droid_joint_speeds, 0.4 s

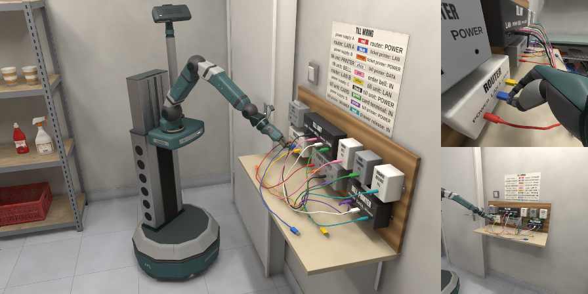R joints 3 30 97 0 56, 754 3 969, 46 48 -75, 72 -70 0, 0, tips 14 39 123, 16 54 125, 7 45 63. Torso joints 539. Base. Camera 1374 -1413 1664, -52 74 -41, 83 56 -3

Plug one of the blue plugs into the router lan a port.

[0.03, -0.03, 0.05, -0.02, 0.00, 1.00, -0.003, -0.011, 0.005, -0.003, 0.010, 0.006, 0.000, 0.000, 0.000, 0.000, 0.000, 0.000, 0.002]
